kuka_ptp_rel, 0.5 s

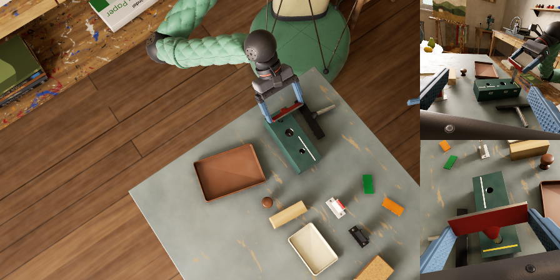R joints 48 44 -26 128 -120 92 24, 722 -213 973, 60 35 -72, 50 -86 0, 100. L joints 49 35 -24 103 113 -61 138, 806 127 1054, 14 -99 -7, -99 -14 -4, 110. Torso joints 495. Camera 1182 -368 2133, -31 -5 -95, 2 100 -6

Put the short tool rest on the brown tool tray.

R: PTP_REL {A1 0.96, A2 0.31, A3 -0.33, A4 -0.26, A5 0.69, A6 0.20, A7 -1.94}
R: GRIP(85.0)
